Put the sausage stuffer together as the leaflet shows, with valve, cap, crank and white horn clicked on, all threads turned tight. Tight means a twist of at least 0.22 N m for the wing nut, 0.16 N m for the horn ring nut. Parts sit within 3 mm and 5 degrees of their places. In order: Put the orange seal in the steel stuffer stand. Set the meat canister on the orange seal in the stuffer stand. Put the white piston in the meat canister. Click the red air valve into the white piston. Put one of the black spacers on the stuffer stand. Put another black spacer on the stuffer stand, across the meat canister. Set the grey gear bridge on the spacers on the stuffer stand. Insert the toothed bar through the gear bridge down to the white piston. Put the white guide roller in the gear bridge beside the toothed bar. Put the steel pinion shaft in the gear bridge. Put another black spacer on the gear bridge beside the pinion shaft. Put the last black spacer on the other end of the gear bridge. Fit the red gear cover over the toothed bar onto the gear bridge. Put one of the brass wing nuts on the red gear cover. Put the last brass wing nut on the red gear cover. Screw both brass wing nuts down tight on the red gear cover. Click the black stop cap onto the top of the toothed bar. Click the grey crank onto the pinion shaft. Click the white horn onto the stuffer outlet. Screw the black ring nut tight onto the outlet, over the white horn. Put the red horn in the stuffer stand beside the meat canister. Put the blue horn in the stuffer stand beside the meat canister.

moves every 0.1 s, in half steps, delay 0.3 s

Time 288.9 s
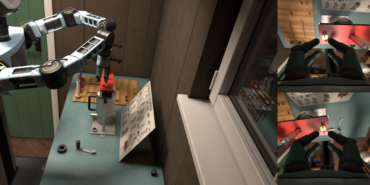C535 R476681530500600499493499400021t519481631i519518631m481518631r481482631e432645469 L474683575500600500507500400021t519518631i519482631m481482631r481518631e415640622

hold
R499498499500500500500
hold
hold
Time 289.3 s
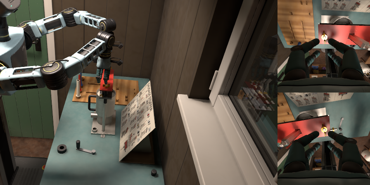C535 R476683530500600500491500400021t519481631i519518631m481518631r481482631e432646470 L474683575500600500507500400021t519518631i519482631m481482631r481518631e415640622

hold
hold
L497498497
R496498496 L497498494
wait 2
R497500497
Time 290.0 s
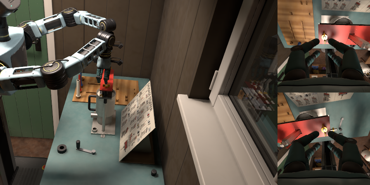C535 R476683530500600500491500400021t519481631i519518631m481518631r481482631e432646471 L474683575500600500507500400021t519518631i519482631m481482631r481518631e415640622

hold
hold
R497514497 L497514497500498500500
R497528497 L497528497
R497540497 L499538499
